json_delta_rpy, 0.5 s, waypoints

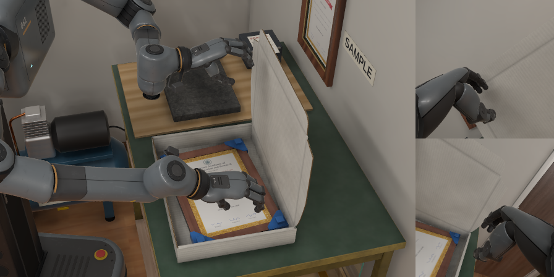R 642 -296 1036, 29 24 -93, 93 16 33, 51, tips 17 12 124, 27 80 125, 6 80 125, -16 80 121. L 618 32 1157, 67 25 -70, -62 -32 -71, 50, tips 17 -13 124, 26 -79 125, 6 -81 124, -16 -80 121. Camera 650 -1255 2077, -6 74 -67, 100 9 0

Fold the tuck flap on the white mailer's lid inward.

{"right": {"position": {"x": 44.0, "y": -2.5, "z": 23.7}, "rotation": {"roll": 21.0, "pitch": -5.9, "yaw": -4.3}, "grip": 0.47, "thumb": {"thumb_x": 0.0, "thumb_y": 2.6, "thumb_z": -0.5}, "index": {"index_x": 0.0, "index_y": -2.5, "index_z": -0.5}, "middle": {"middle_x": 0.0, "middle_y": -1.9, "middle_z": -0.5}, "ring": {"ring_x": 0.0, "ring_y": -0.8, "ring_z": 0.0}}, "left": {"position": {"x": 34.4, "y": -9.2, "z": 69.6}, "rotation": {"roll": 8.8, "pitch": -12.5, "yaw": -6.2}, "grip": 0.50, "thumb": {"thumb_x": 0.0, "thumb_y": -0.8, "thumb_z": -0.1}, "index": {"index_x": -0.2, "index_y": 0.3, "index_z": -0.5}, "middle": {"middle_x": 0.0, "middle_y": 2.5, "middle_z": -0.2}, "ring": {"ring_x": -0.4, "ring_y": 0.7, "ring_z": 0.0}}}
